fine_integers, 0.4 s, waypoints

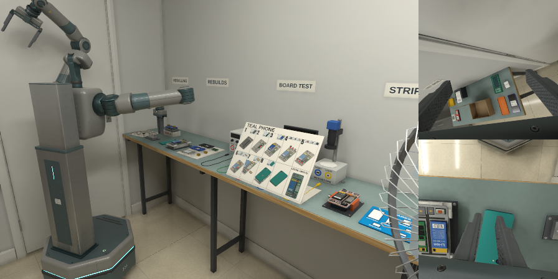R 444 -326 919, 0 0 -100, 53 85 0, 25. L -21 335 1539, -19 64 -75, 64 -49 -59, 128. Base. Camera -1104 -1292 1345, 90 34 -26, 36 -93 0
44406,-32576,91917,8652,30193,-68,2500,-2125,33499,153932,-22316,-9198,-924,12800,0,0,0

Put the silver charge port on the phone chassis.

51257,-16978,92734,10534,29582,10,2500,-2179,33510,153903,-22322,-9205,-920,12800,-3,6,1
